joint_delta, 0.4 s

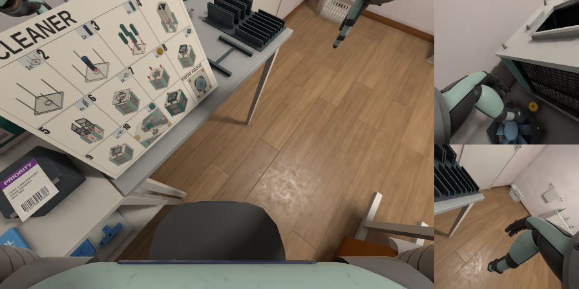R joints 86 72 -48 98 100 -120 112, 620 -322 152, -4 0 -100, 84 -54 -3, 69, tips 12 -2 104, 18 80 105, 3 80 105. L joints 89 83 -68 78 94 -70 77, 679 439 115, 10 -17 -98, -86 -51 0, 38, tips 13 -14 104, 18 -64 105, 3 -65 105. Torso joints 131. Base. Head 0 52. Camera 210 0 405, 37 0 -93, 0 -100 0

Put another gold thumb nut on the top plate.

R500500500500500500500501t500500500i500501500m500501500 L461473493493451552513501t501500500i500500500m500499500 B500500500 E500499
